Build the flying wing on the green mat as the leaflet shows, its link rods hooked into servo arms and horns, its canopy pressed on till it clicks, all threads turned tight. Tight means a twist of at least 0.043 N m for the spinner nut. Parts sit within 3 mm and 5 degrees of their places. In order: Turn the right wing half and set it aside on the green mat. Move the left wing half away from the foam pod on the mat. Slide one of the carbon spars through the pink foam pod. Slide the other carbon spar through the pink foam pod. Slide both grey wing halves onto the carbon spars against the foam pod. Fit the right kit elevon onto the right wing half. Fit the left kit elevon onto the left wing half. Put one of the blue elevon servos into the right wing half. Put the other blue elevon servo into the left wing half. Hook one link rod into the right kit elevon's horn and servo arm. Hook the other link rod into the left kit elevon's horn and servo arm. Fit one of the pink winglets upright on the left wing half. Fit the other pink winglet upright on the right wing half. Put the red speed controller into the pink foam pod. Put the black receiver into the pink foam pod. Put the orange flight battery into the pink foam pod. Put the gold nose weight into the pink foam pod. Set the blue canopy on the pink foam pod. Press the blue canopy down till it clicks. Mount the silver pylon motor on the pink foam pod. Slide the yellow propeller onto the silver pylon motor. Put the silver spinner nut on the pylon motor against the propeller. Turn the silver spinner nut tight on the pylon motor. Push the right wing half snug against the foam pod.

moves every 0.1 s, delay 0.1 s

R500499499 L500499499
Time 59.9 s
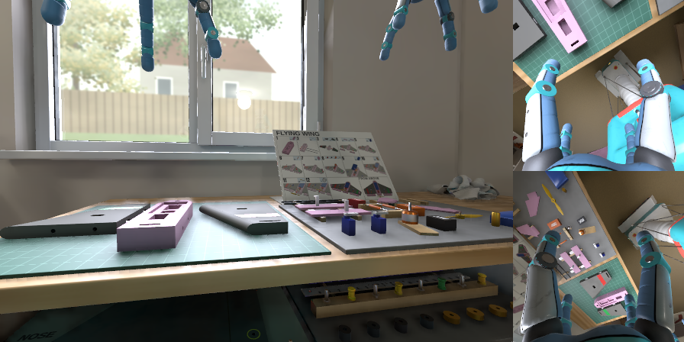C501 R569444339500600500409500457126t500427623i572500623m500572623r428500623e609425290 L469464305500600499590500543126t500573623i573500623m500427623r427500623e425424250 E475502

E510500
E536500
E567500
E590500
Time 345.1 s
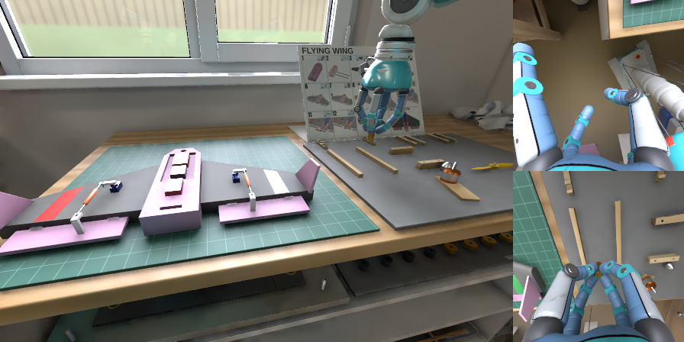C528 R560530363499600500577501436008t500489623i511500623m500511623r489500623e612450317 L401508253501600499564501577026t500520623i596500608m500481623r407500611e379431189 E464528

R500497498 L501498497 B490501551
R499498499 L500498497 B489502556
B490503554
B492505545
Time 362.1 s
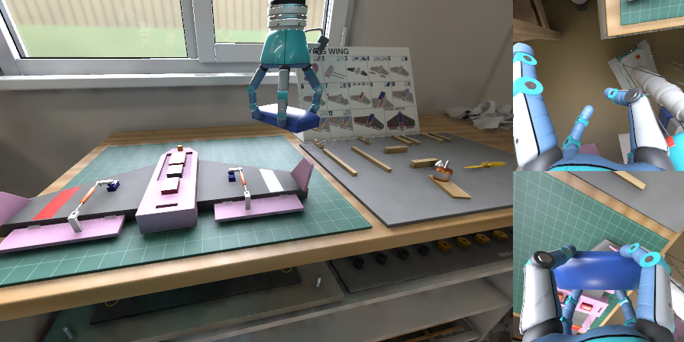C528 R507520350502600503484503401081t500451623i548500623m500546623r455500623e578467338 L401508253501600499564501577026t500520623i596500608m500481623r407500611e380431188 E464528

R436499499500515500500i494499500m501496500r504499499
R436499499501515500500t500503500i494499500m501496500r504499499
R439501499501514500500i494499500m501496500r504499500
R444504499501513500500i494499500m501496500r505499500
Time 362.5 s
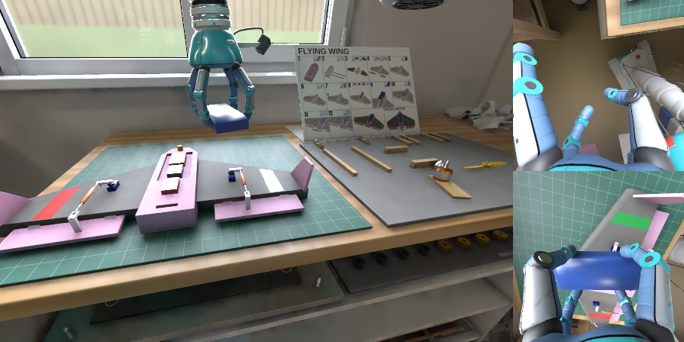C528 R479520349504600503462504407081t500451623i548500623m500546623r455500623e549470339 L401508253501600499564501577026t500520623i596500608m500481623r407500611e380431188 E464528

R455510500501511501500
R468517500501508501500
R484525500
R494529499
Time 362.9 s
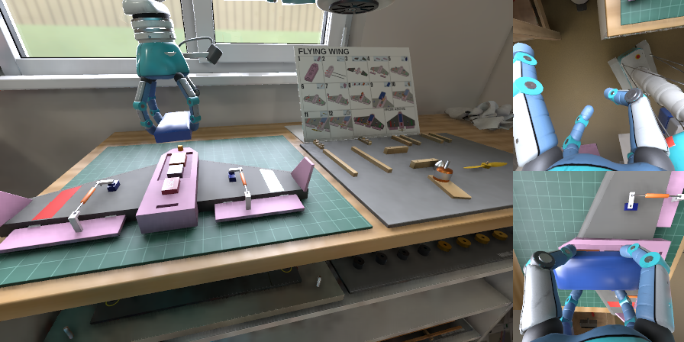C528 R459525349505600503448505415081t500451623i547500623m500546623r455500623e528473333 L401508253501600499564501577026t500520623i596500608m500481623r407500611e380431188 E464528

R499528499i494499500m501495500r505499500
R500521499i494499500m501495500r504499500
R501511499500501500500i494499500m501495500r504499500
Ri494499500m501496500r505499500
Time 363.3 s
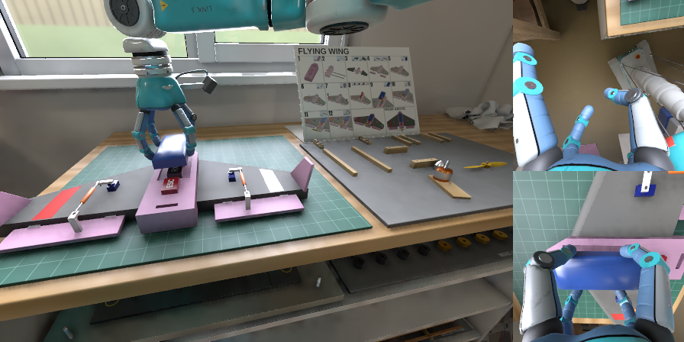C528 R457537349504600503447505415081t500451623i547500623m500546623r455500623e525479331 L401508253501600499564501577026t500520623i596500608m500481623r407500611e380431188 E464528

Ri494499500m501496500r505499500
Ri494499500m501496500r505499500
Ri494499500m501495500r505499500
Ri494499500m501495500r505499500
Ri494499500m501495500r504499500
Ri494499499m501496499r504499499
Ri494499499m501496499r505499499
Ri495499500m501496500r505499500
